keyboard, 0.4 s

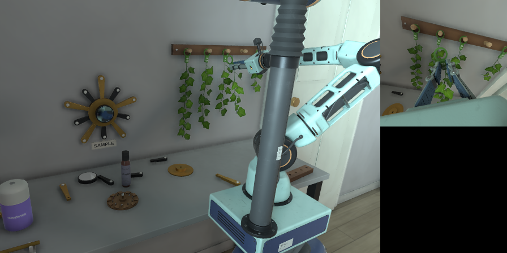R 213 147 1325, -49 22 84, 72 -45 54, 16. Base. Camera 635, 2 32 95, 100 -5 0

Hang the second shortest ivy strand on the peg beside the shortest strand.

> d66 r7 w67 k1 e2 j16 x4
